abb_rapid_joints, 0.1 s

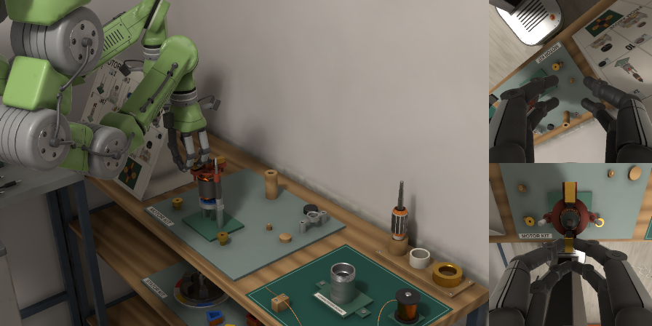R joints -25 -38 83 67 120 148 -127, 389 -56 192, 0 0 -100, 3 -100 0, 6, tips 19 -12 146, 18 9 146, -18 6 146, -18 -3 146. L joints -13 -36 96 56 114 155 2, 427 115 242, 0 0 -100, 58 81 0, 33, tips 18 25 146, 18 -24 146, -18 -25 147, -18 24 147. Torso joints 798. Base. Camera -329 -1300 927, 51 73 -46, 81 -59 -5
T_ROB_R: MoveAbsJ [-24.9,-37.5,83.3,66.8,119.9,147.6,-126.6], vmax, fine, tool0;
T_ROB_R: g_MoveTo 5.8;
T_ROB_R: Set_thumb [18.8,-12.4,145.7];
T_ROB_R: Set_index [18.4,9.5,145.6];
T_ROB_R: Set_middle [-18.4,6.5,145.6];
T_ROB_R: Set_ring [-18.4,-3.3,146.0];
T_ROB_L: MoveAbsJ [-13.4,-36.3,95.6,56.4,114.4,154.7,2.0], vmax, fine, tool0;
T_ROB_L: g_MoveTo 32.8;
T_ROB_L: Set_thumb [18.2,24.6,146.2];
T_ROB_L: Set_index [18.4,-24.2,146.2];
T_ROB_L: Set_middle [-18.4,-24.6,146.7];
T_ROB_L: Set_ring [-18.4,24.3,146.5];
Set_torso [798.3];
Set_base [0.0,0.0,0.0];

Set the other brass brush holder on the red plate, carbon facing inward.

T_ROB_R: MoveAbsJ [-24.7,-37.6,82.8,67.2,120.4,147.1,-126.8], vmax, fine, tool0;
T_ROB_R: g_MoveTo 0.0;
T_ROB_R: Set_thumb [18.7,6.5,136.2];
T_ROB_R: Set_index [18.4,-17.4,130.9];
T_ROB_R: Set_middle [-18.4,-19.9,129.2];
T_ROB_R: Set_ring [-18.4,24.3,128.5];
T_ROB_L: Set_thumb [18.2,25.3,146.2];
T_ROB_L: Set_index [18.4,-24.7,146.3];
T_ROB_L: Set_middle [-18.4,-24.0,146.6];
T_ROB_L: Set_ring [-18.4,23.6,146.0];
Set_base [-0.2,0.0,0.0];
